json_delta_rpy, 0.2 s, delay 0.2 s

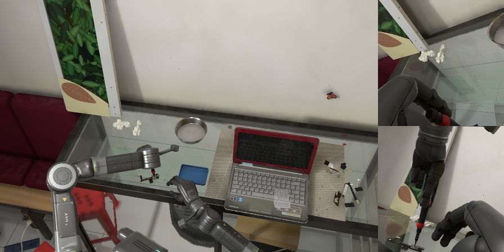R 501 55 51, 39 72 -57, 62 26 74, 20, tips 15 29 125, 24 64 126, 6 64 125, -10 40 66, -21 39 60. L 564 152 111, 7 0 -100, -81 -59 -6, 9, tips 14 -34 125, 23 -59 126, 5 -57 125, -10 -43 56, -22 -42 51. Camera -336 -265 1422, 64 18 -75, 21 -98 -5

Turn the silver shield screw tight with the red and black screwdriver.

{"right": {"position": {"x": -0.1, "y": 0.3, "z": 0.0}, "grip": 0.20}, "left": {"position": {"x": 0.3, "y": 0.4, "z": -0.9}, "rotation": {"roll": -0.5, "pitch": 0.1, "yaw": -14.1}, "grip": 0.00}}
